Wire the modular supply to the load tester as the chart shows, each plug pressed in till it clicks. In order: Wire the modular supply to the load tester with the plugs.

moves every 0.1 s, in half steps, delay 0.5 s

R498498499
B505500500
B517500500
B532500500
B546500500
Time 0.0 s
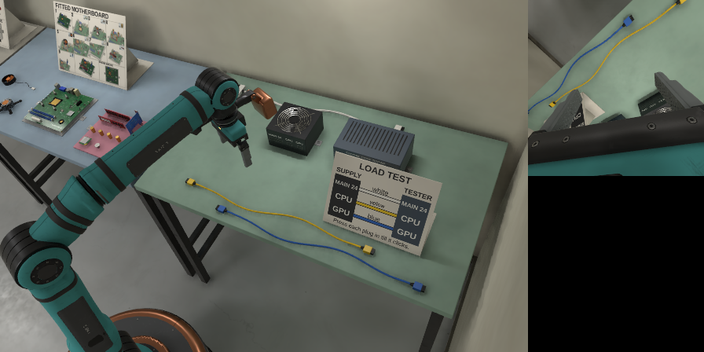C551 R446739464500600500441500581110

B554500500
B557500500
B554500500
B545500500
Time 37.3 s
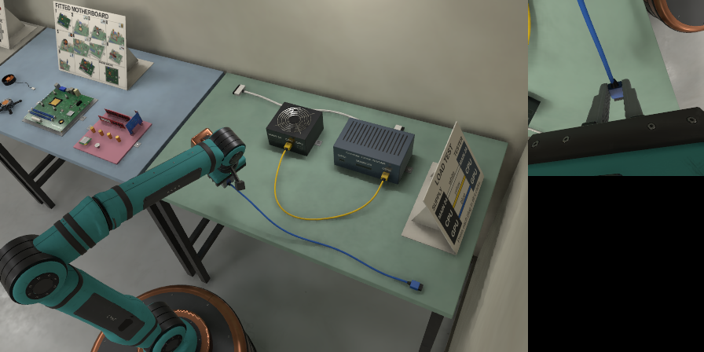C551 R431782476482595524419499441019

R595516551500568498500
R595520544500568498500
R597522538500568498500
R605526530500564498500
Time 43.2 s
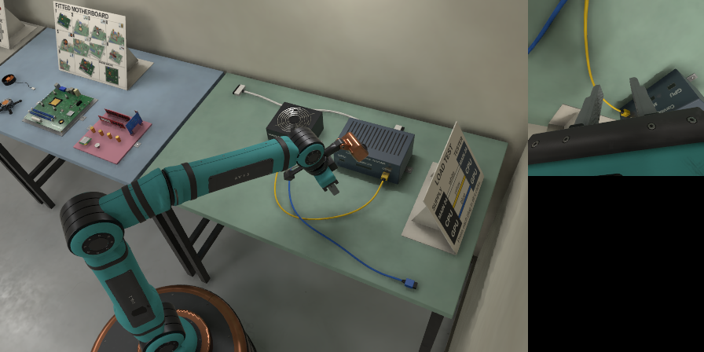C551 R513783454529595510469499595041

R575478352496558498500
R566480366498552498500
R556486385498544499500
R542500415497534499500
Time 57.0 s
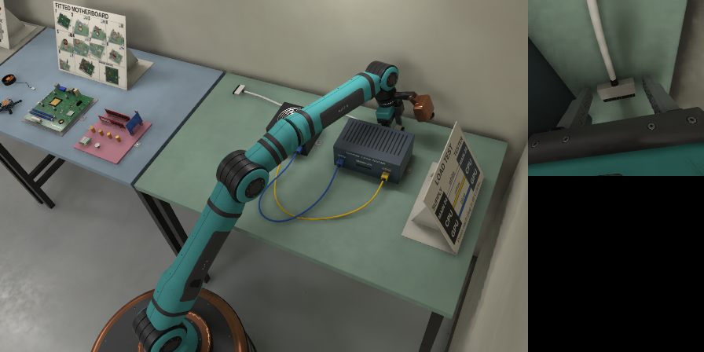C551 R569806529522597487548500588075

R497496499500500500460
R497496499500500500460
R497496499500500500490
R499496498500500500490
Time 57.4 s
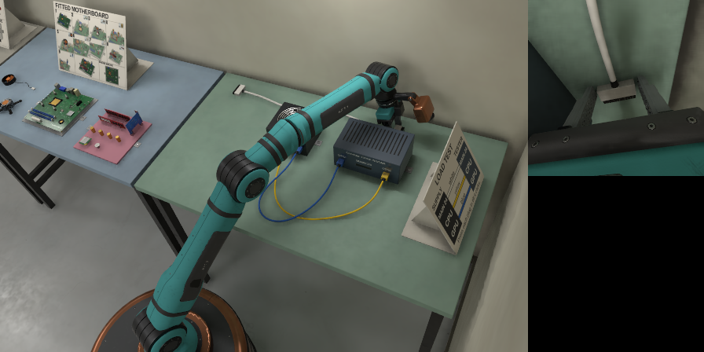C551 R569806529522597487548500588062

R499496498500500500490
hold
hold
hold
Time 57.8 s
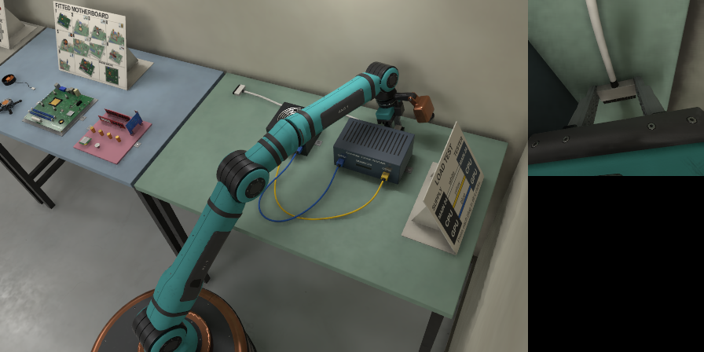C551 R569806529522597487548501588053

hold
R497482499
R496462497
R490432499
R483408498
R467386498502498499500
R450372496502496499500
R432364492500492500500
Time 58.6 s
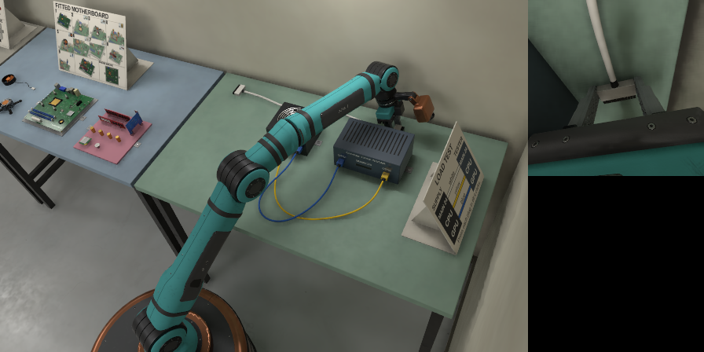C551 R569804529522597487548501588053

R421364488500488500500
R415368484500482500500
R410370478500478500500
R407374467500472500500
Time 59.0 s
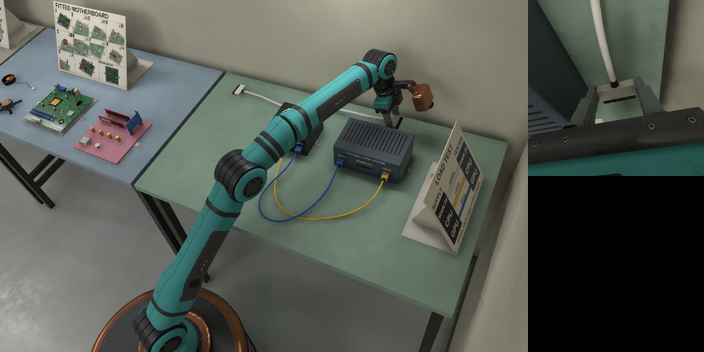C551 R565788529523597488548500588053

R403380457501468502500
R398394443501462502500
R394408430501458502500
R391430416500454500500
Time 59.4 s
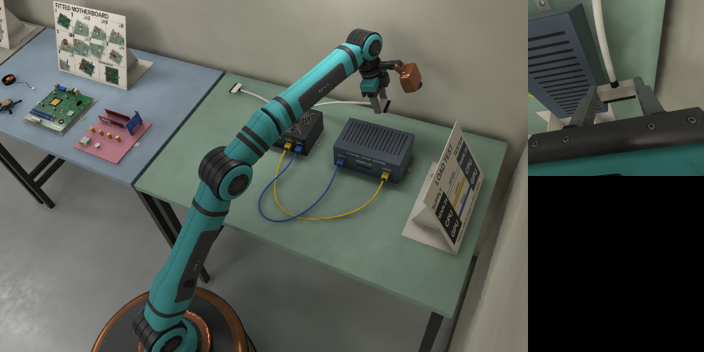C551 R552767527524597490540500592053

R391452403500454500500
R393476393500452500500
R400498386500448502500
R412520383500444502500
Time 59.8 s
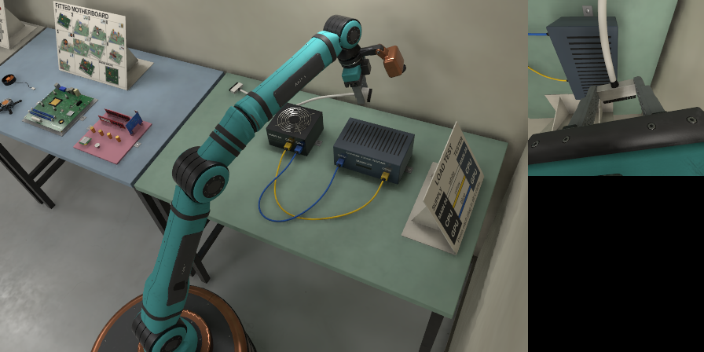C551 R536750519525597494521500598053

R429540388500438502500
R454560399500434500500
R479576413500430500500
R507592430502430501500
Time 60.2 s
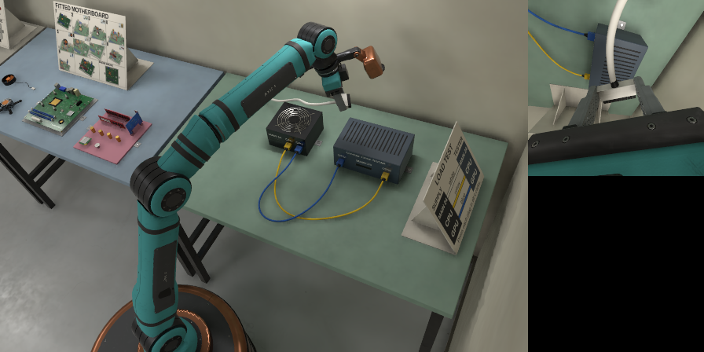C551 R519744503526597501494500600053

R530602443502430501500
R549608455500432500500
R561612463500436500500
R569616470500442500500
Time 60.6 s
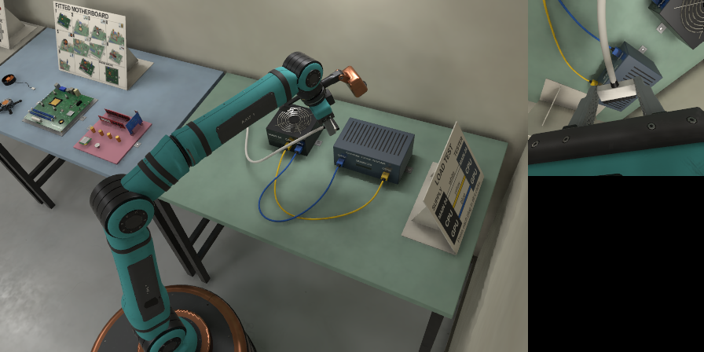C551 R511753486524597510459501591053

R574620477500452500500
R568612489500464500500
R559602500500478500500
R541578512500488500500
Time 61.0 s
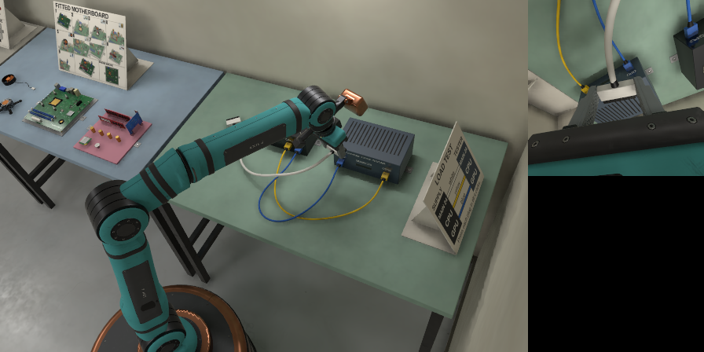C551 R517770479518597519427500569053

R526556517
R512532514
hold
hold
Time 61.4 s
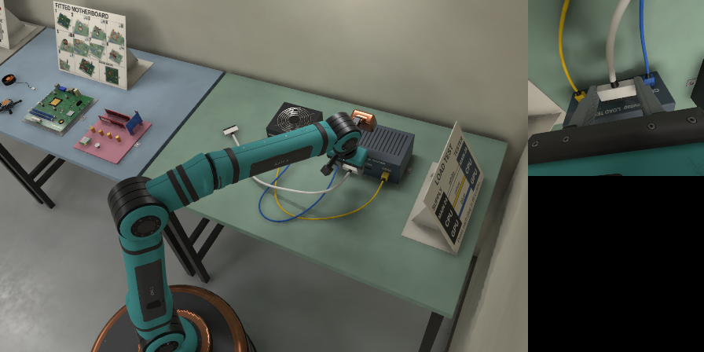C551 R529789476512597522414500550053

hold
hold
R503502505
R507504512
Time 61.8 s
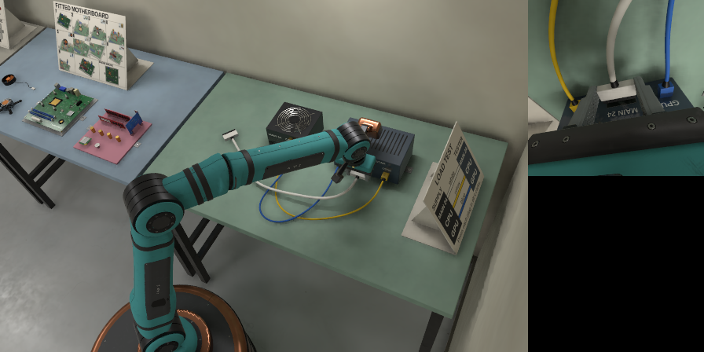C551 R532797478512597522412500548053

R510504517
R510500517499498498500
R507498517
R507496517
R508498518
R508498518
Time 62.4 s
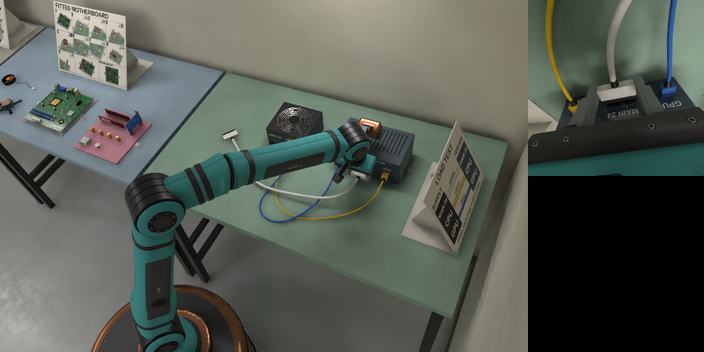C551 R533798479512597522413500548053

R511498519
R512500521
R511500519
hold
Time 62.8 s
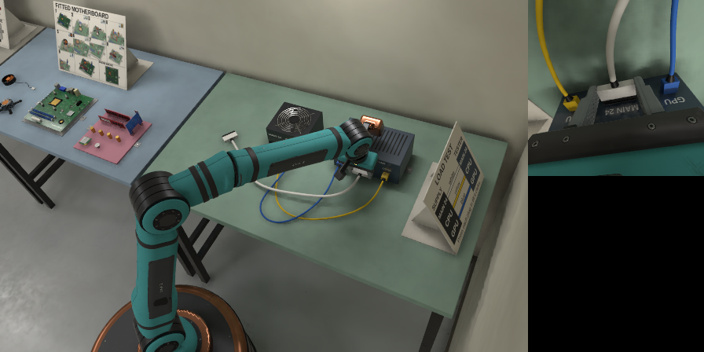C551 R535798482513597522412500548053

hold
R502500504
R498500496
R497500495
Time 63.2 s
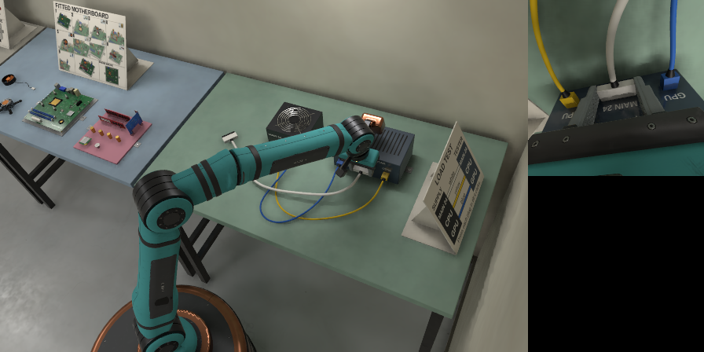C551 R535798484511597521412500548053

R496498493
hold
hold
R495498496500500500510
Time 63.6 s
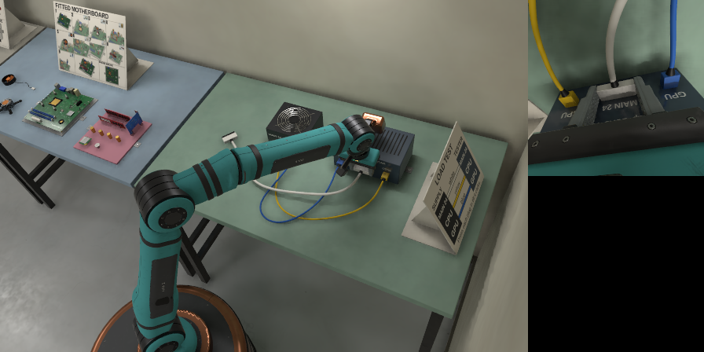C551 R535798484512597521412500548053

R495498496500500500507
hold
hold
R499498498
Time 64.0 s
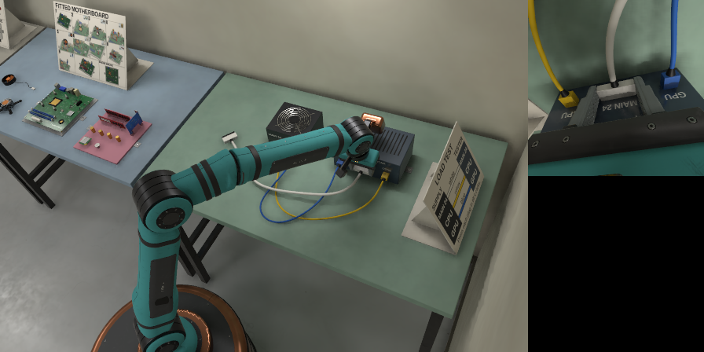C551 R535798484513597523412500548053

hold
hold
hold
hold
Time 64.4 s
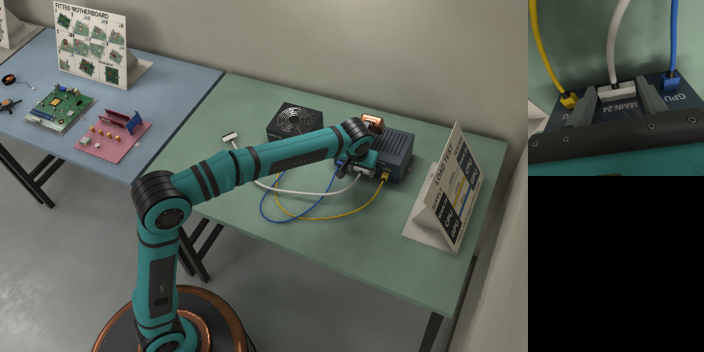C551 R535798483513597523412500548060

R496480497
R493462495
R476442497500498500500
R453436505500496500516
R417442523502488499500
R386454541502482499500
R362466556502478499500
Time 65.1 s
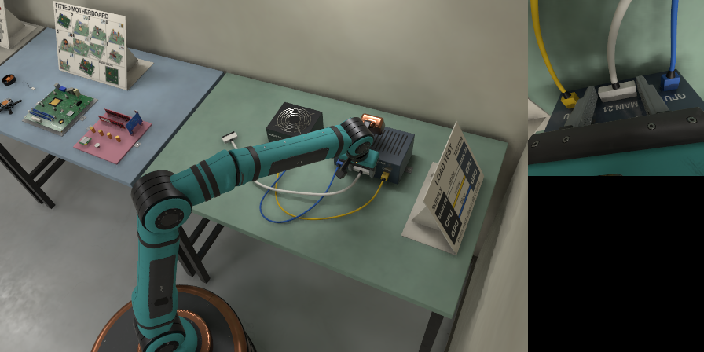C551 R535796483513597522412500548060

R352472567502474499500
R350474575503472501500
R351474579503468501500
R354476586503466501500
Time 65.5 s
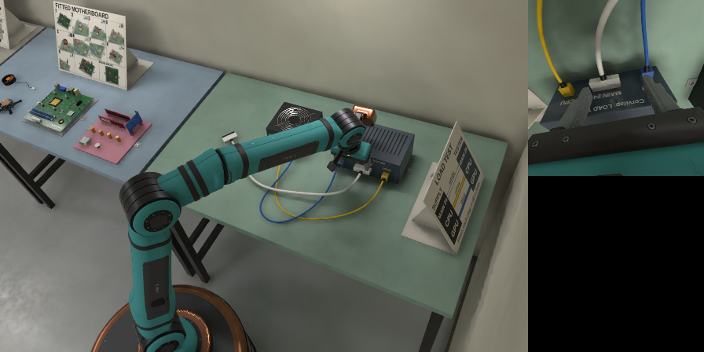C551 R524787486512596524410500543076

R356478590504466501500
R360484598504464501500
R363488599504464501500
R366490604502462502500
